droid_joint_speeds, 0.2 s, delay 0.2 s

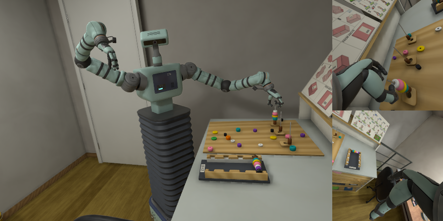R joints 39 127 -9 101 149 -91 42, 339 -421 513, 0 0 -100, 100 0 0, 81, tips 13 -10 103, 18 89 104, 3 90 105. L joints 35 48 -2 72 72 -84 22, 571 460 135, 0 0 -100, -100 1 0, 19, tips 14 -17 91, 14 -62 92, 5 -37 62. Torso joints 399. Base. Camera 1289 -704 565, -84 47 -29, 52 85 -13

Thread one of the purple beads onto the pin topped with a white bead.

[-0.01, 0.00, 0.01, 0.00, 0.00, 0.00, 0.00, 0.00, 0.000, 0.000, 0.000, 0.000, 0.000, 0.000, 0.000, 0.000, 0.000, -0.27, -0.21, -0.19, 0.55, -0.29, 0.01, 0.48, 0.76, 0.000, 0.000, 0.000, 0.001, 0.005, 0.000, 0.000, 0.000, 0.000, 0.000, 0.000, 0.000, 0.00]
